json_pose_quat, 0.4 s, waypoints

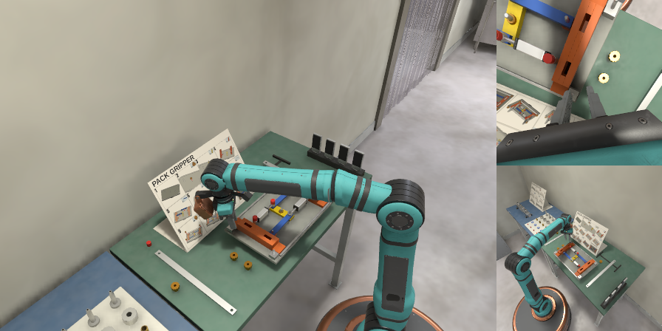R 616 187 126, -15 -12 -98, -60 80 -1, 28. Base. Camera -21 850 1130, 50 -59 -63, -77 -63 -2
{"arm": {"position": [0.616, 0.187, 0.126], "rotation": [0.091, 0.314, -0.944, 0.035], "gripper": 0.028}, "base": [0.000, 0.000, 0.000]}

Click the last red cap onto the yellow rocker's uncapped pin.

{"arm": {"position": [0.677, 0.339, 0.109], "rotation": [0.125, 0.456, -0.879, 0.066]}}
